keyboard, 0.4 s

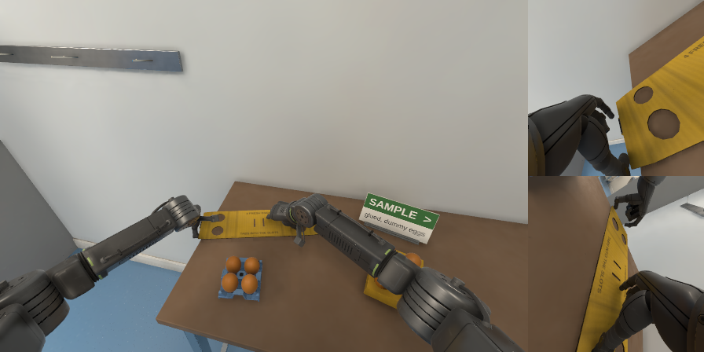R 59 562 521, 16 89 42, -90 -4 43, 63, tips 10 -12 102, 10 90 103, 5 37 62, -9 33 55, -18 33 50. L -213 563 506, -1 100 7, 21 7 -98, 38, tips 8 -5 96, 13 -74 97, 5 -37 62, -8 -34 55, -18 -33 50. Base. Camera 570, 0 58 82, 100 0 0

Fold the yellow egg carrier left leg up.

R> a1 f5 x15 thumb 3 2 0 index 1 0 0 L> d2 r4 s1 k4 e2 l1 thumb 4 -1 0
